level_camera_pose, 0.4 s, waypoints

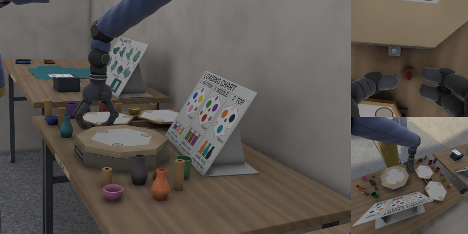R -265 468 1564, -2 100 -1, -89 -2 -46, 34, tips 0 -29 159, 15 27 160, -15 27 160. Base. Camera 507, 2 25 97, 100 -7 0
R434617641498600499411498454034t500500500i500500500m500500500 B500500500

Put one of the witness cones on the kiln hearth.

R434627641498600499410498457034i500501501m500501501
